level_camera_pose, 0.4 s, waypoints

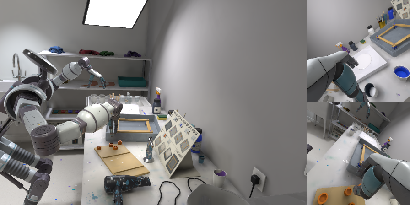R -228 658 1501, 1 100 0, -1 0 100, 34, tips 21 30 153, 30 85 154, 6 85 155. L -498 514 2199, 0 100 0, -99 0 -12, 119, tips 21 14 152, 30 -130 154, 6 -130 154. Base. Camera 1560, 2 27 96, 100 -8 0
R443664625501600500499500600034t500500500i500500500m500500500 L375628800500600500401500488119t500500500i500500500m500500500 B500500500

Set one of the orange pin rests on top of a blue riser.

R442675619501600499499501600035t500500501 L376628800500600501401500488119
